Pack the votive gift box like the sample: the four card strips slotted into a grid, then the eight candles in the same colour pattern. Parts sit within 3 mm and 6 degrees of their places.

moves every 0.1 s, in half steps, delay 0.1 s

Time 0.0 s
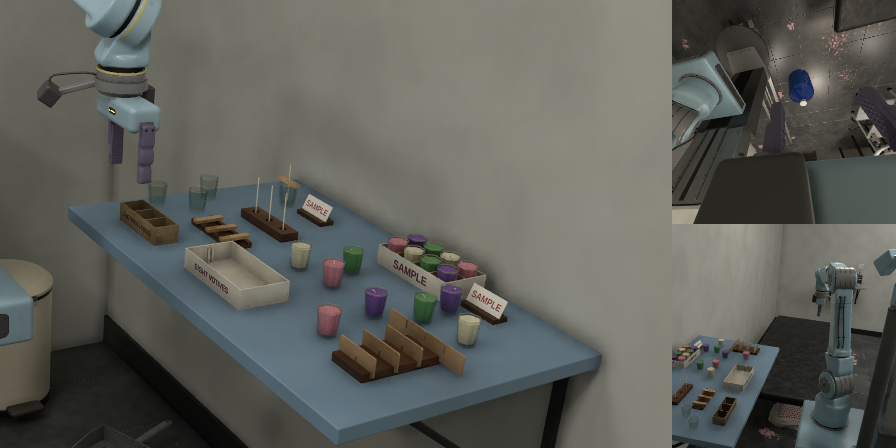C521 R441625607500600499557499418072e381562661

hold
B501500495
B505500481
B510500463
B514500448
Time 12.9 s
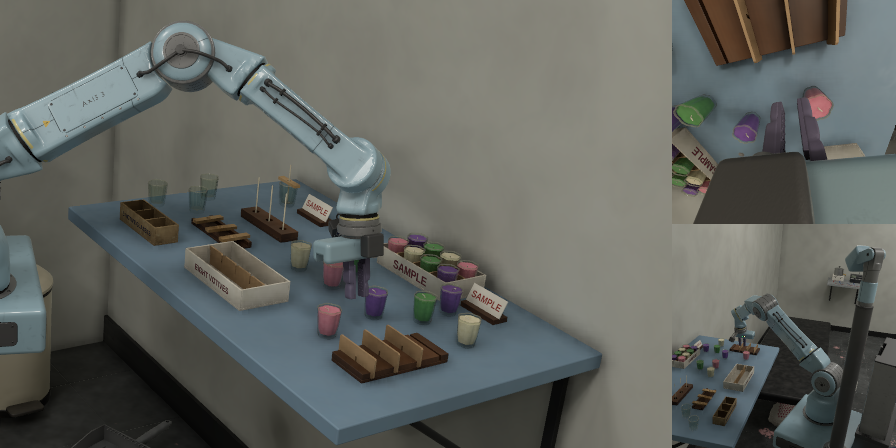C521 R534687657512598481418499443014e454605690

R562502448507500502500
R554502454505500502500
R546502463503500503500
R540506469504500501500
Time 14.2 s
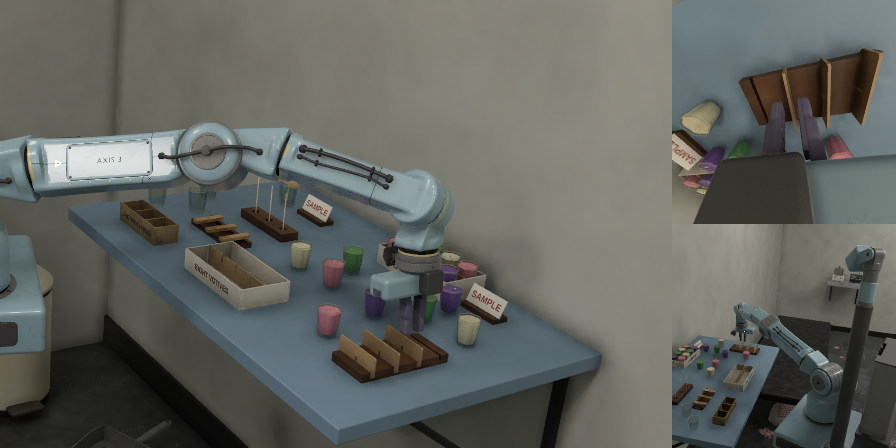C521 R553692641508599488417500444014e470637666

hold
R501514497
R501526496
R500530494501500502500
R498524494
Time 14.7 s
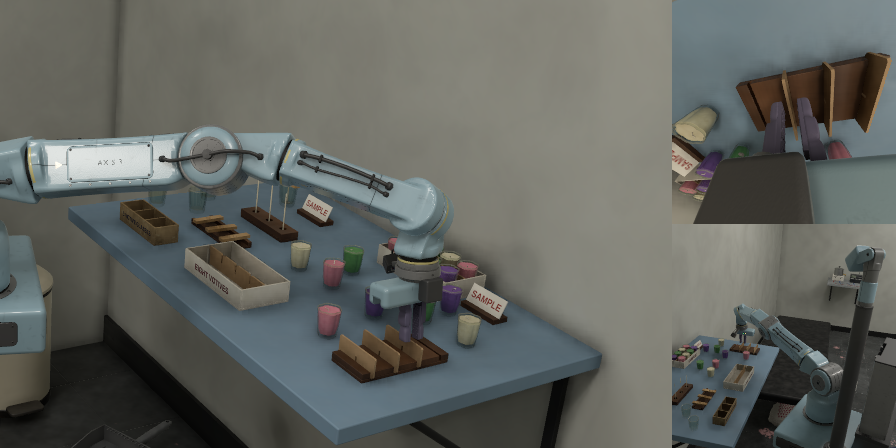C521 R553695641508599488417500444014e470639665

R498520494
R497512499
hold
R500500500
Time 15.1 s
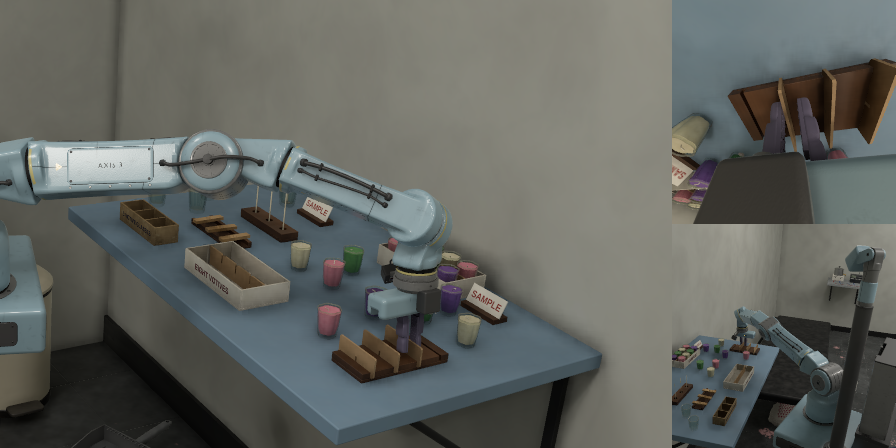C521 R553699640508599488417499444014e470641665

hold
R500500500500500500486
R500500500
hold
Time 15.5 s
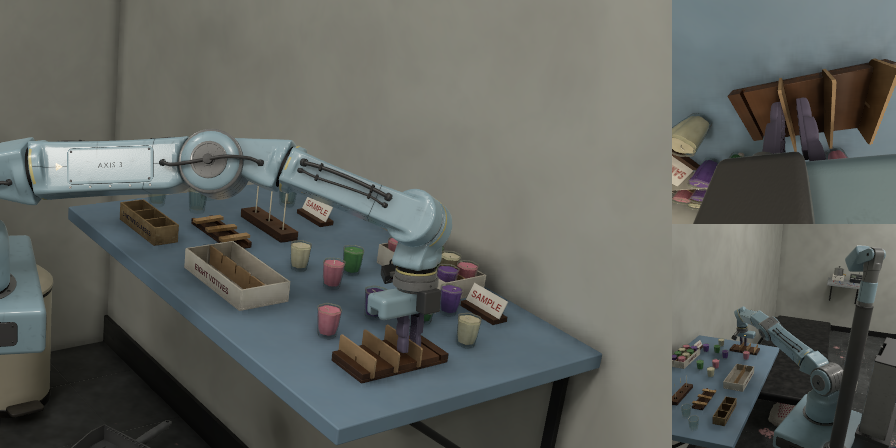C521 R553699640508599488417499444010e470640665

hold
hold
hold
R500488500
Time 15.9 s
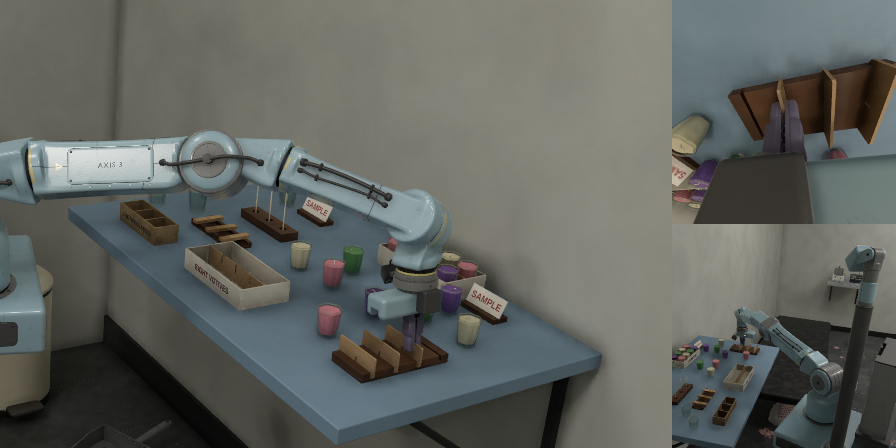C521 R553699640508599488417500444002e470640665

R500466500
R494444506500496500500
R483432517500490500500
R472442529500482500500
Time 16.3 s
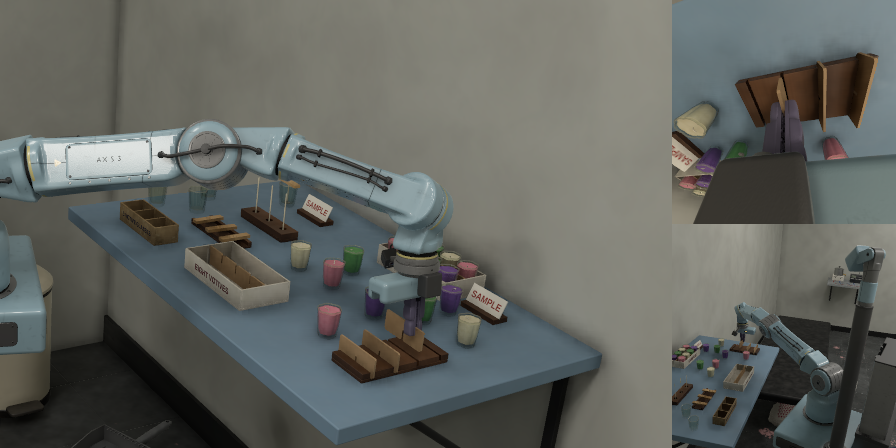C521 R552690640508599488419500442002e469637665

R460470537500474500500
R454492544500468500500
R448498550498466501500
R443498556500462500500
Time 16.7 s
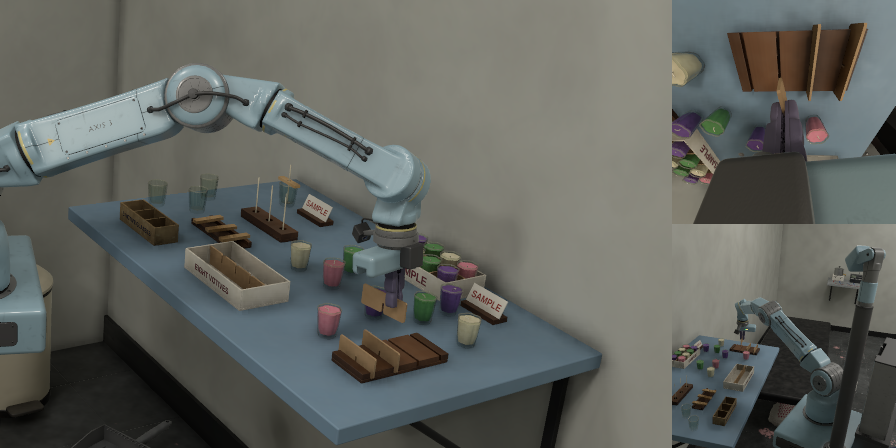C521 R543684649511599490432500427002e462617674

R441500557500462500500
R441500555500462500500
R443500554501462502500
R443500556501460502500
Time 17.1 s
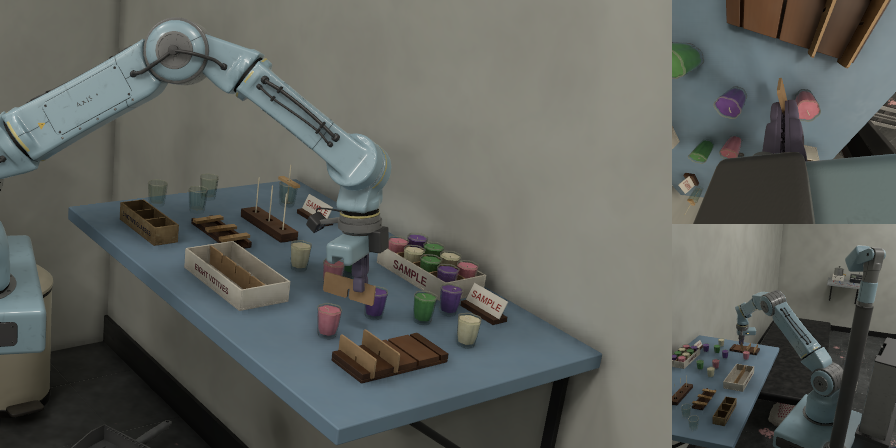C521 R530684661513599493456500410002e453601680

R443500556500462500500
R441500557500462500500
R443498554498462501500
R445498553498462501500
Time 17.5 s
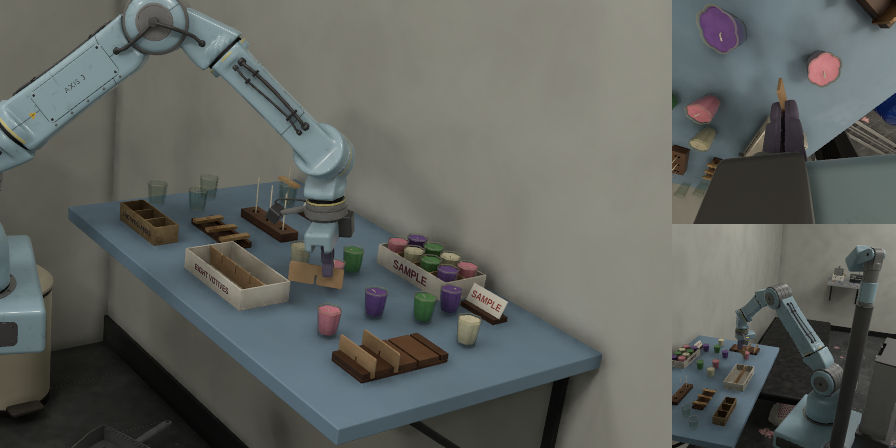C521 R517684673515599497484499401002e443591682

R443500556501462502500
R443500556501462502500
R445500553500462500500
R445500553500462500500
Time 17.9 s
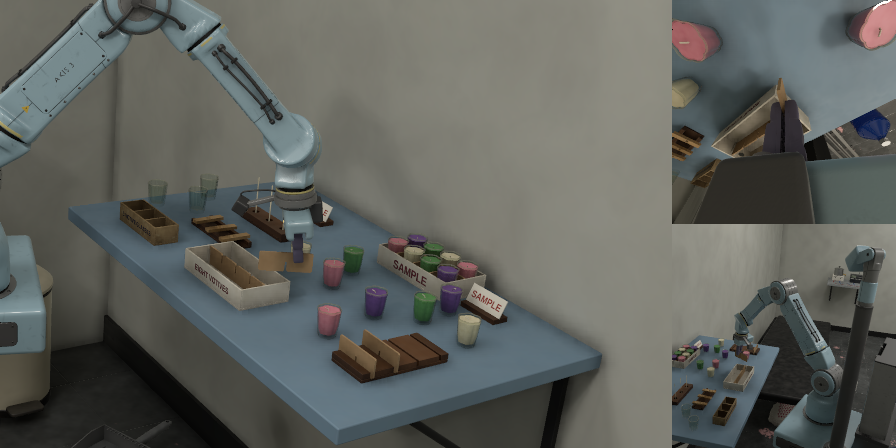C521 R505684685514599501513499401002e435583684

R445500553500462500500
R443500554500462500500
R444500552501464502500
R451502547501466502500
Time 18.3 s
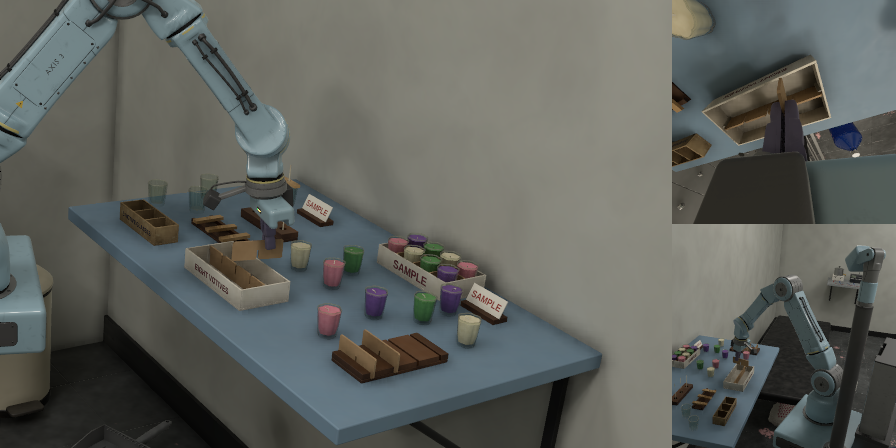C521 R492684696514599505541499409002e428578685

R462514537500474500500
R474526524500484500500
R488526513
R497516503500498500500
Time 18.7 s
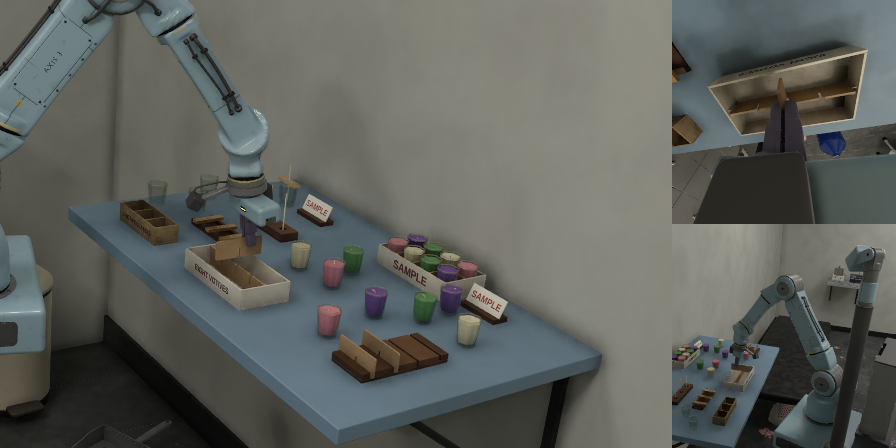C521 R485688703512599507556499417002e426577686

R500506500
hold
hold
hold
R502510499
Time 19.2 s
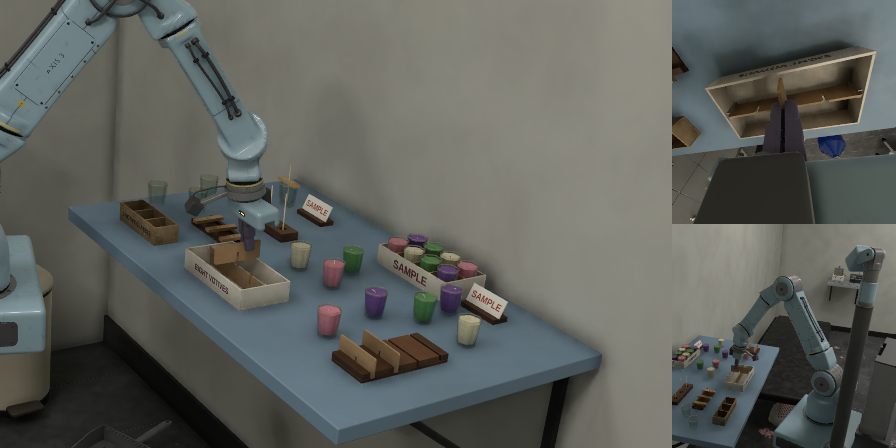C521 R484690703512599507557499418002e427577686

R504522499
R502530499
R500534500
R500532500
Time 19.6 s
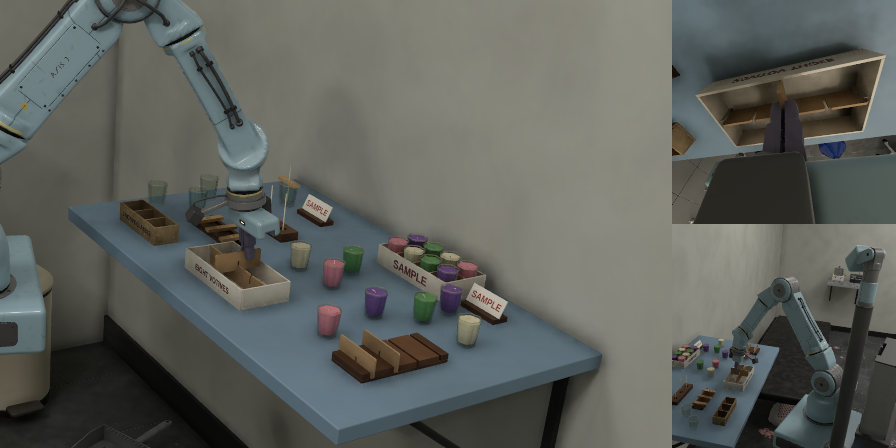C521 R485695703512599507557499418002e430580687

R500528500
R500518500502498499500
R498510501502498499510
R498504501500500500508
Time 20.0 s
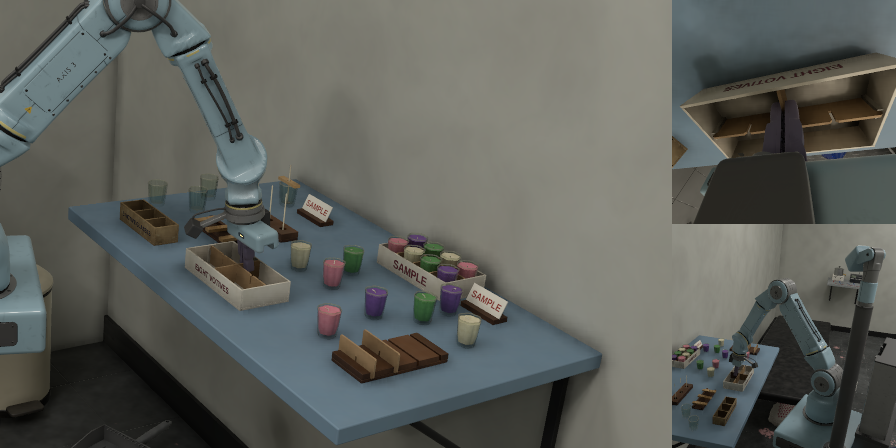C521 R485699703512599508557499418002e433582687

R499502503
hold
R499498503
hold
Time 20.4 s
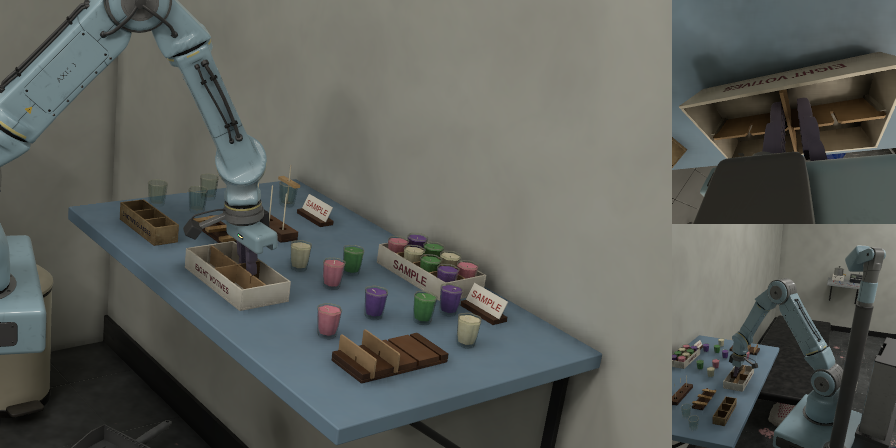C521 R485700704512599507557499418014e434583687

hold
hold
hold
R500478500
R500454500
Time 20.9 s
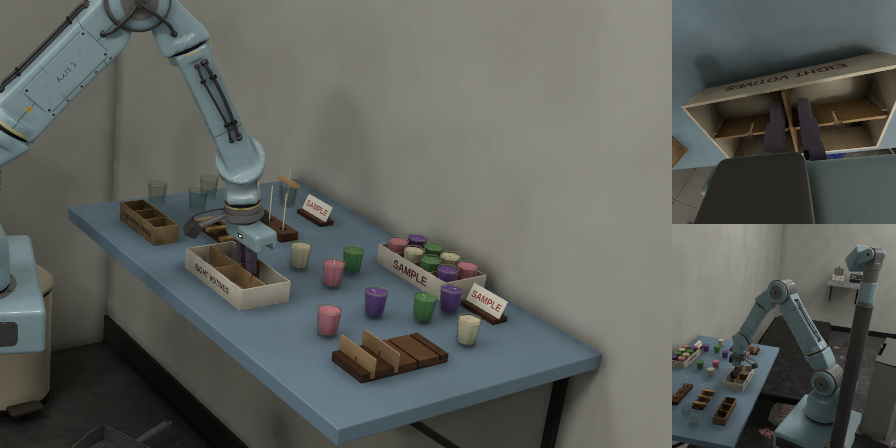C521 R484700704512599507557499418014e433583687

R507436491500506500500
R518436479499514503500
R533458461499526503500
R545486446499534503500
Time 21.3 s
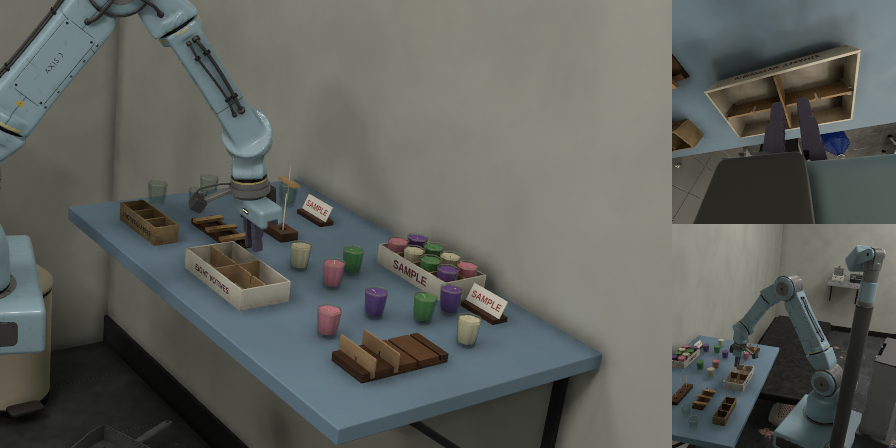C521 R487687701512599506551499414014e427577686

R551502440499538504500
R551504440499540504500
R549502440499538503500
R551502440499538503500
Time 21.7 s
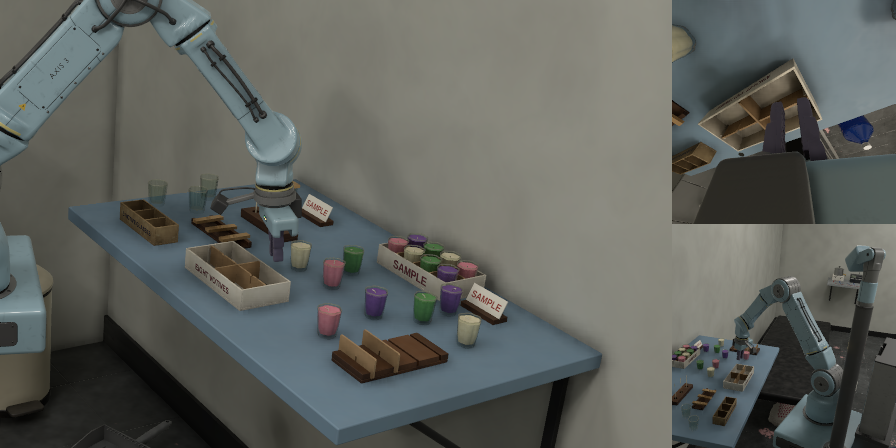C521 R498686688511599502524500403014e431580684

R551502440499538503500e534530499
R549504440499538504500
R549502440501538504500
R550502438501538502500
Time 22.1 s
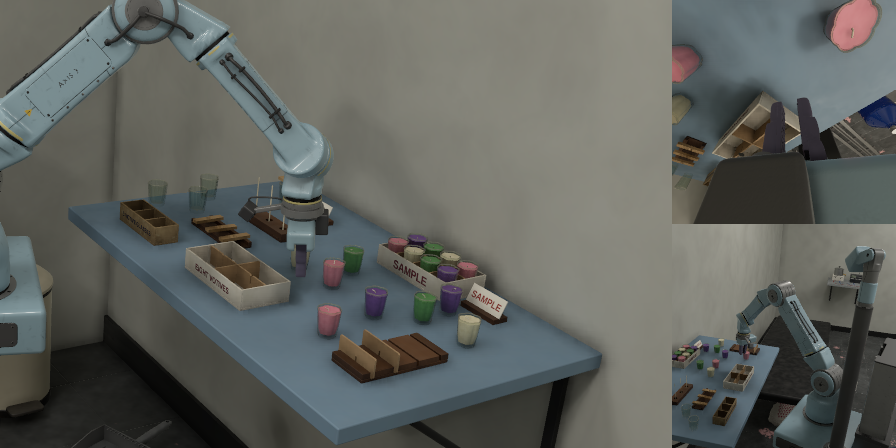C521 R509687675508600499495500400014e439587683

R551502440501538502500
R550504442501538504500
R550504438501540504500
R551502440501540502500
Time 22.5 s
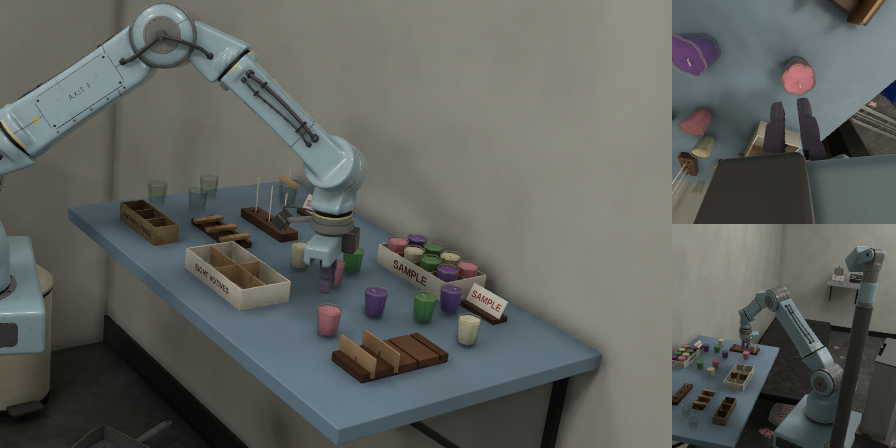C521 R521687662505600498466500406014e447595679

R549502440501538502500
R549502440501538504500
R551504440501538504500
R551504440503538501500
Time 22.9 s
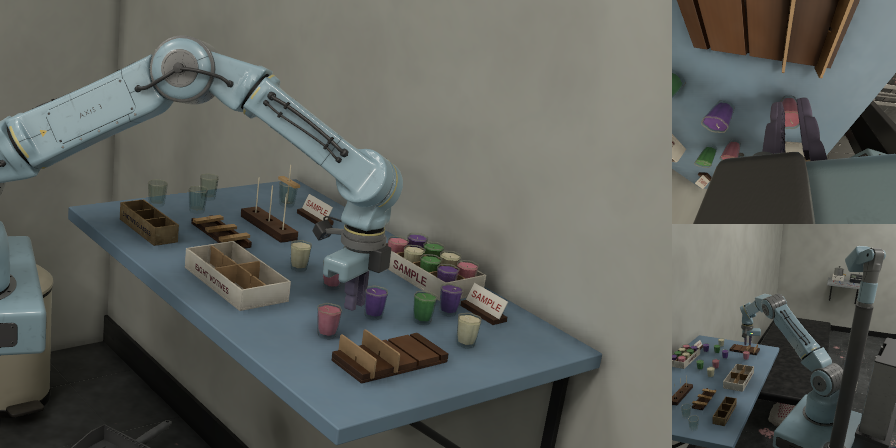C521 R532687649502600498440499420014e456607674

R547502441503536501500
R544504444503534501500
R535512460503526501500
R524520472500518500500
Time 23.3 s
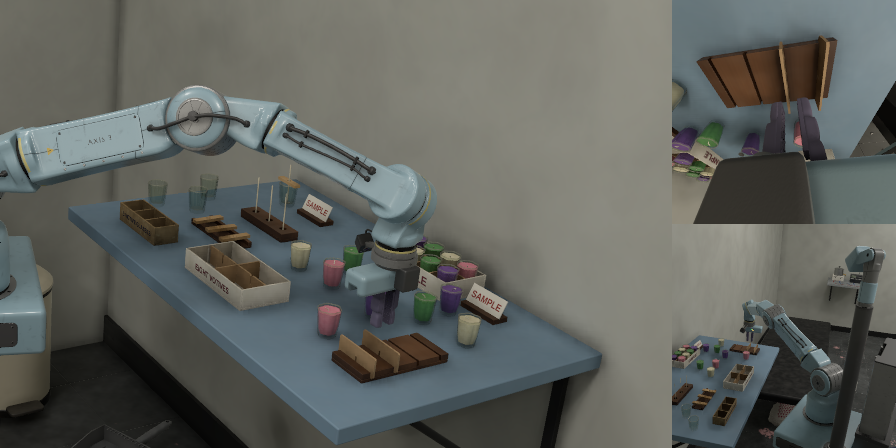C521 R542688637500600499421500439014e465623664

R514518485500510500500
R504512494
R500506500
R501504502
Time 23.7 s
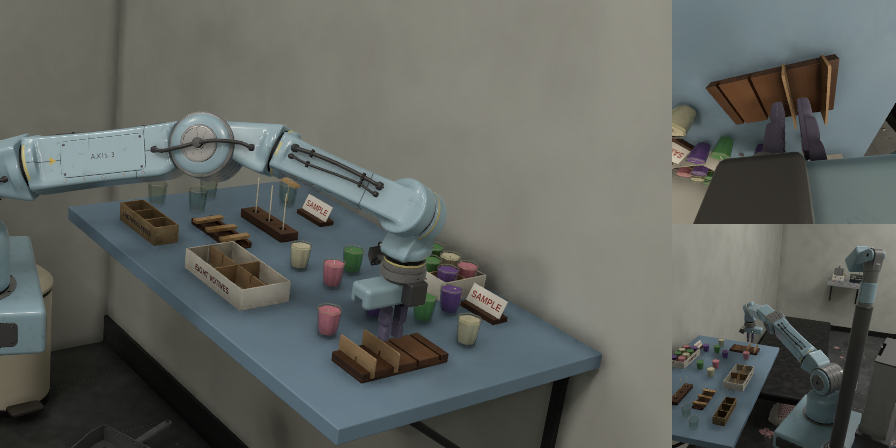C521 R544692634500600499417499444014e467632660

hold
R500500500
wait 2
R498512501
R497524499
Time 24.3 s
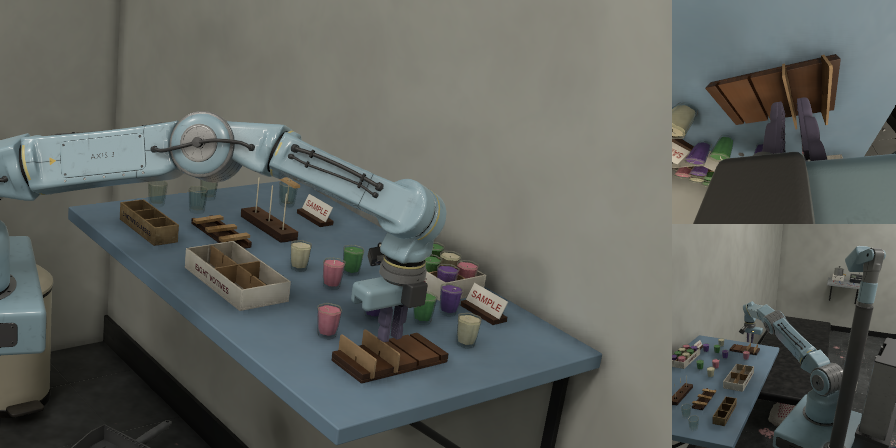C521 R544692634500600499417500444014e467632660

R497528499
R497524497499500498500
R497516499
R497510499
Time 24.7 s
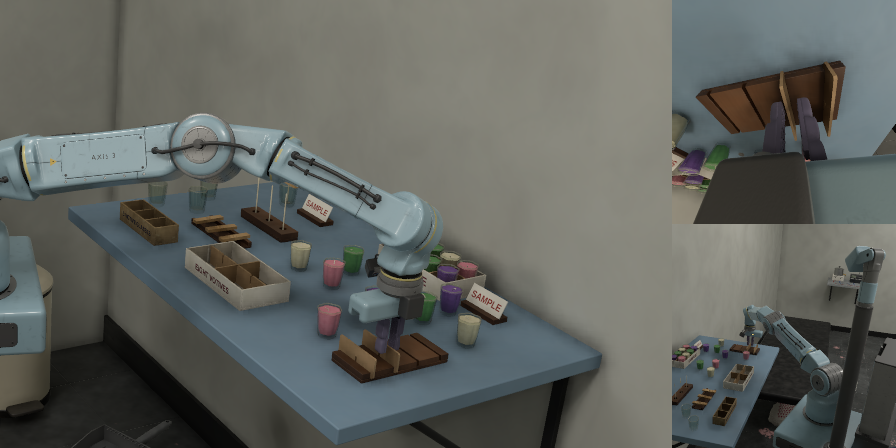C521 R544697634500600499417500444014e468632660

hold
hold
hold
R499500498500500500486
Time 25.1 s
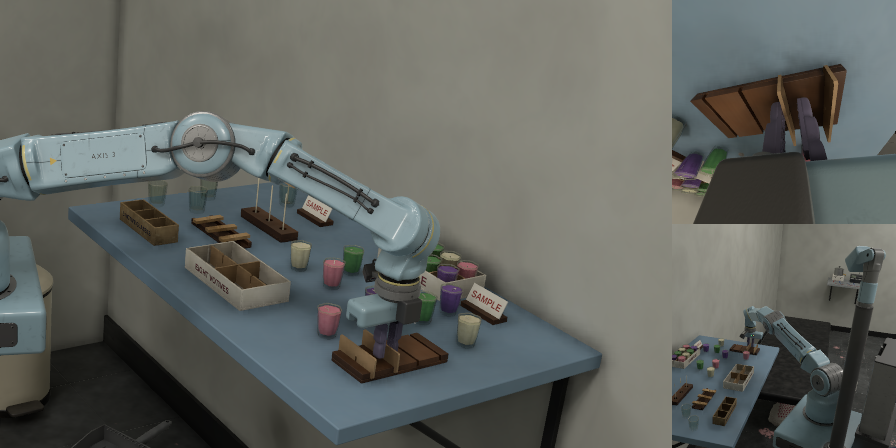C521 R543699634501600499417500444014e468632661

hold
R500500500
hold
hold
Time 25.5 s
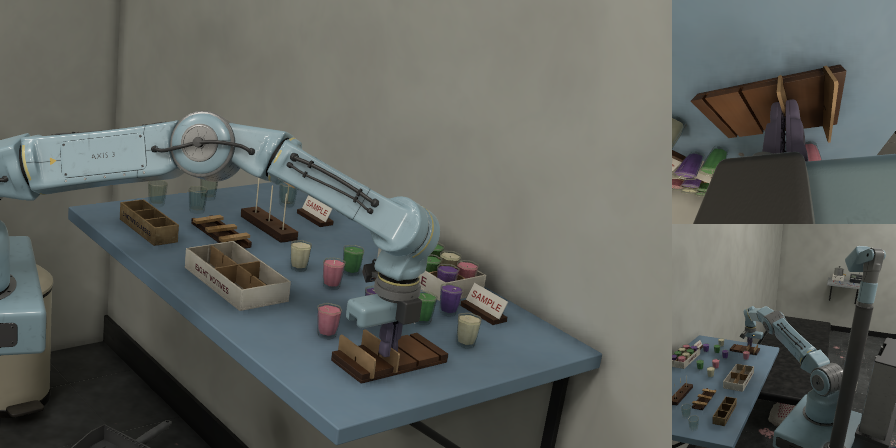C521 R543699634501600499417500444002e468632661

hold
R500488500
R500466500
R494444506500496500500
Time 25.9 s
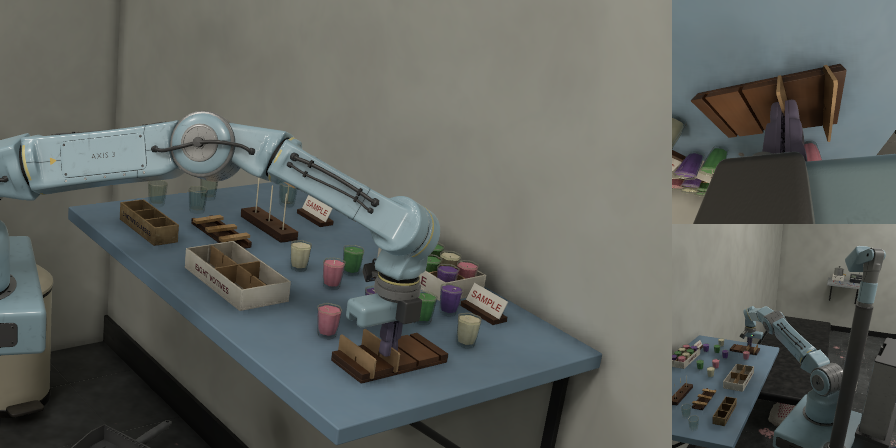C521 R543698634501600499417500444002e467632661

R485432518500490500500
R471442538500480500500
R456470556500470500500
R449494565501464502500
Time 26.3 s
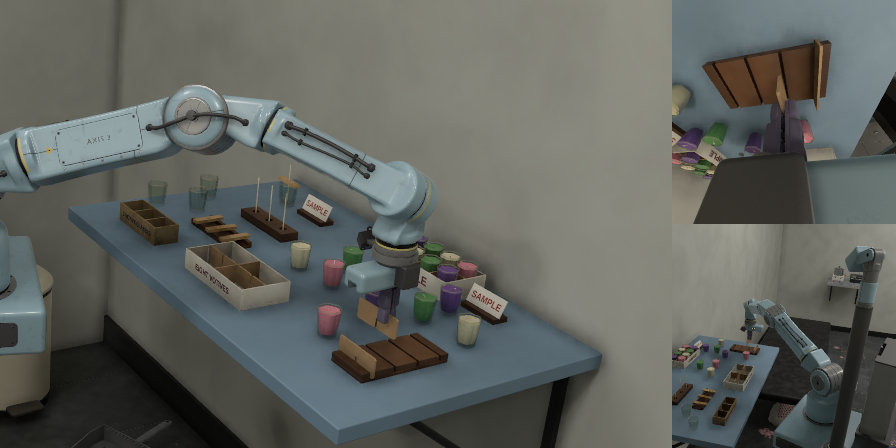C521 R540685638501600499422500437002e463620664

R446500570501460502500
R444500569498460501500
R442498571498460501500
R444498571500462500500
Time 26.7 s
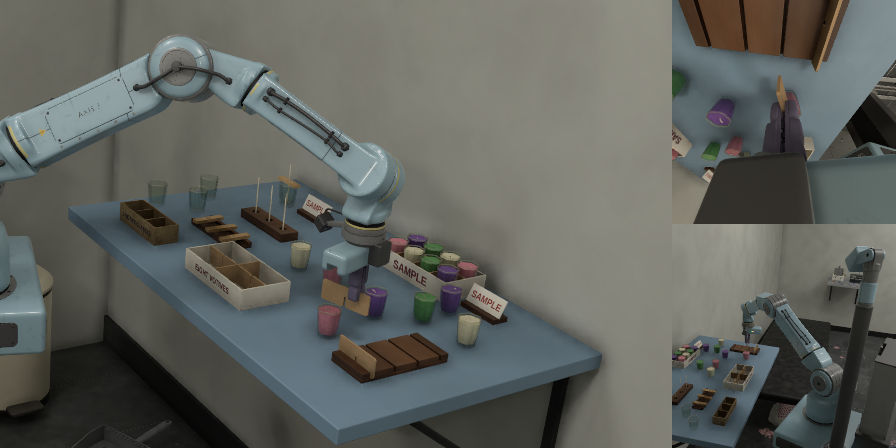C521 R528684652501600499443500418002e455604674

R446500570500462500500
R445500568500462500500
R444500569500462500500
R445498568501462502500
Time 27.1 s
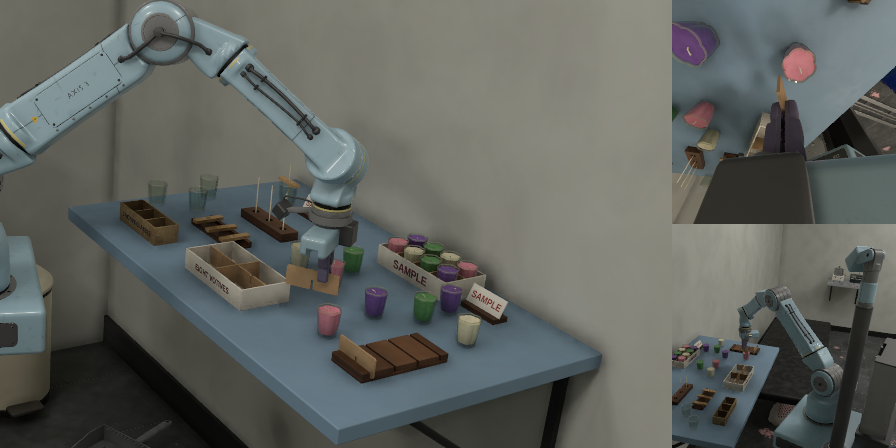C521 R516684667501600499470500405002e445593680

R445498568501462502500
R445500568500460500500
R445500568500460500500
R444500571500462500500
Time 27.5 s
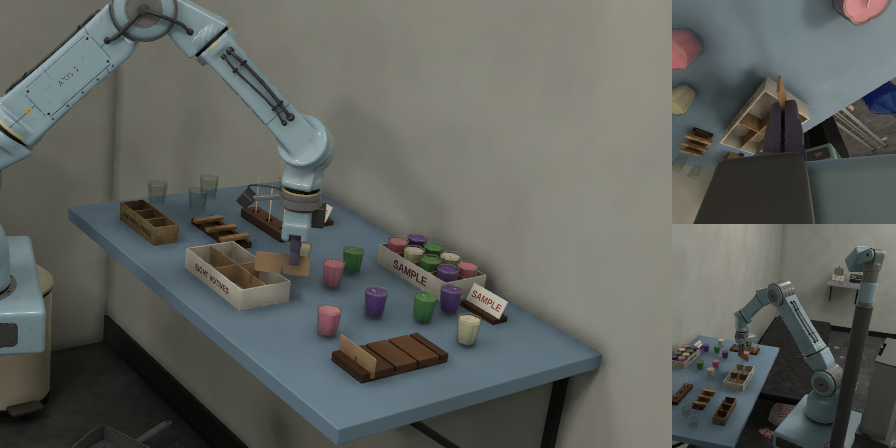C521 R503684682501600500499500400002e437585685

R445500568500462500500
R444500569498460501500
R445500568498462501500
R445500568500462500500
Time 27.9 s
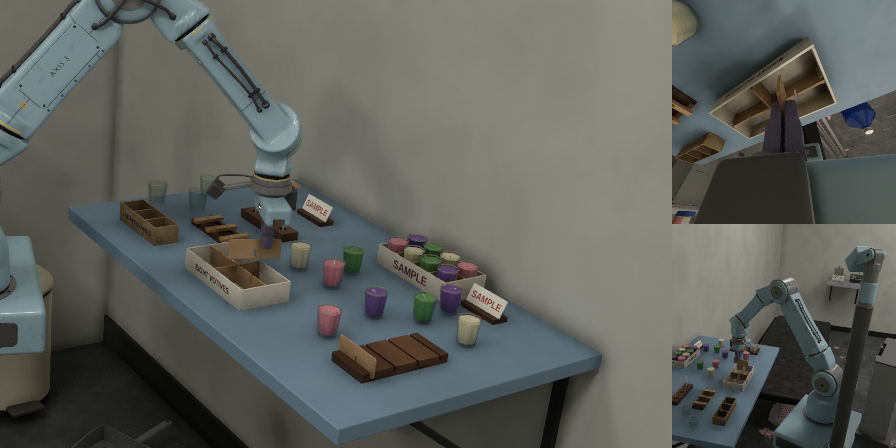C521 R491684697501600499528499404002e429580689

R449500565500464500500
R457508553501470502500
R471522538501480502500
R483526519500488500500
